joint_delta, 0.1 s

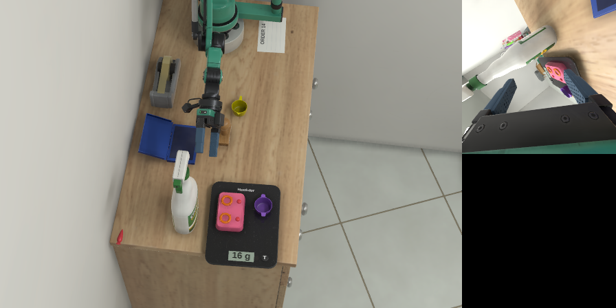R joints -5 32 158 -7 25 -63, 442 31 111, 90 3 -43, -41 31 -85, 76. Camera 1365 193 1698, -50 -6 -86, -12 99 1

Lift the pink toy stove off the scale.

R491495490499511414500
